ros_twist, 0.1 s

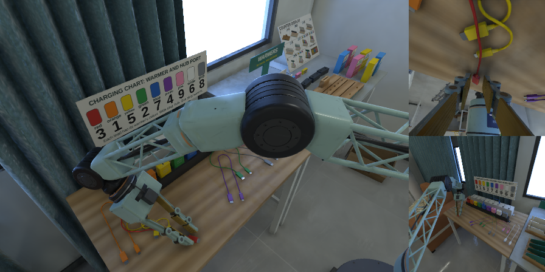R 667 523 30, -60 -35 -72, 48 -88 3, 28. Camera 370 715 744, 55 -51 -66, -69 -72 -2

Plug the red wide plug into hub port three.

twist: {linear: {x: -0.004, y: 0.004, z: 0.000}, angular: {x: 0.00, y: 0.00, z: 0.00}}
gripper: {position: 0.028}
